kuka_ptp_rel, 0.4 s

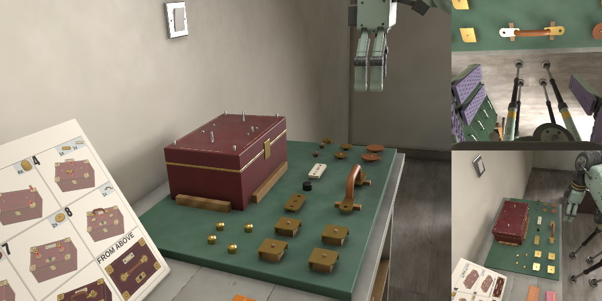R joints -86 110 43 125 43 111 123, 470 65 1065, 0 0 -100, 0 -100 0, 105. Torso joints 592. Camera 333 851 1223, 48 -81 -34, -87 -48 -8

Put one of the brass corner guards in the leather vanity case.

PTP_REL {A1 -5.58, A2 -3.30, A3 12.03, A4 0.21, A5 11.27, A6 -5.24, A7 12.12}
GRIP(54.3)
SET_torso({t1 1.9})
